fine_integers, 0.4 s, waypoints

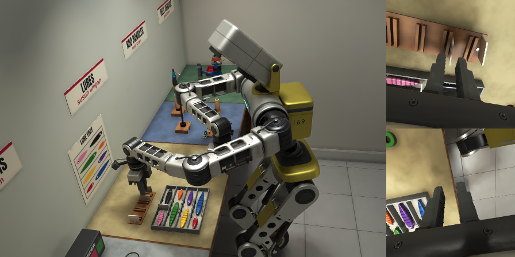R 226 99 90, -1 -1 -100, -96 26 0, 19. L 550 127 66, -2 0 -100, -31 -95 1, 16. Base. Camera 337 1238 1033, -1 -84 -54, -99 7 -10
22573,9883,9011,19001,-24906,26,1881,54976,12731,6611,30982,-4847,-244,1607,0,0,0

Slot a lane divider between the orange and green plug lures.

22558,9914,8998,19000,-24905,25,1881,54968,12601,4867,31216,-3582,83,1607,-18,2,0
